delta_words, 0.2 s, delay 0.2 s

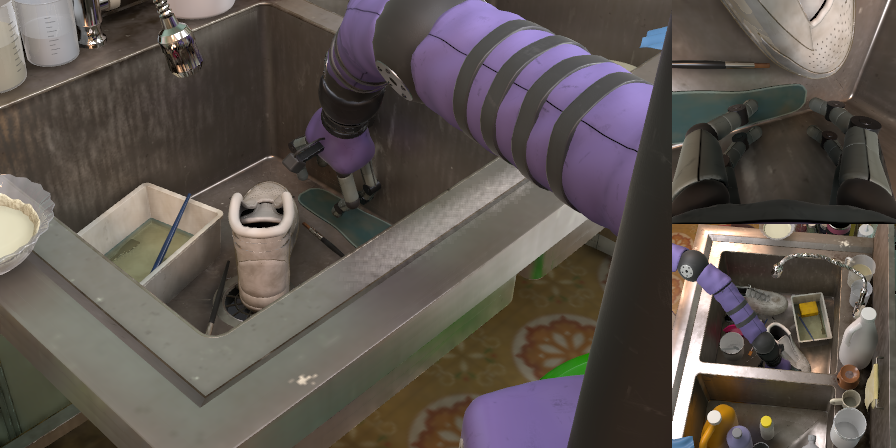R -4 753 1059, -12 92 38, -66 -36 66, 56, tips 18 -36 146, 18 36 147, -18 36 147, -18 -36 147. Camera 796, 0 61 79, 100 0 0

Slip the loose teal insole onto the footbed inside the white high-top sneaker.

R down 8 open 1t500500500i500500500m500500500r500500500
